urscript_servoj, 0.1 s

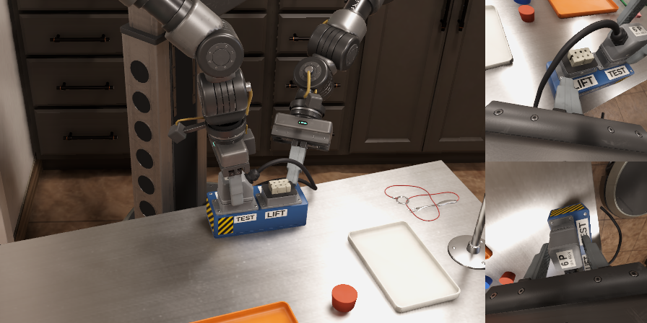R joints -45 124 14 116 -42 8 88, 420 -459 97, 6 10 -99, -76 65 2, 53. L joints 78 -21 -110 68 -20 -19 -80, 474 -339 70, 27 -75 -61, -94 -34 0, 0. Torso joints 715. Camera 1022 -1336 927, -45 67 -59, 82 57 3
servoj([-0.7916, 2.1569, 0.2421, 2.0264, -0.7265, 0.1336, 1.5287]) # right
rq_move(132) # right
servoj([1.3659, -0.3690, -1.9238, 1.1929, -0.3414, -0.3276, -1.4034]) # left
rq_move(255) # left
set_torso([0.715])

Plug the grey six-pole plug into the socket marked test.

servoj([-0.8023, 2.1563, 0.2440, 2.0120, -0.7192, 0.1392, 1.5203]) # right
servoj([1.3474, -0.3931, -1.9414, 1.1323, -0.3710, -0.2916, -1.4063]) # left
set_torso([0.714])
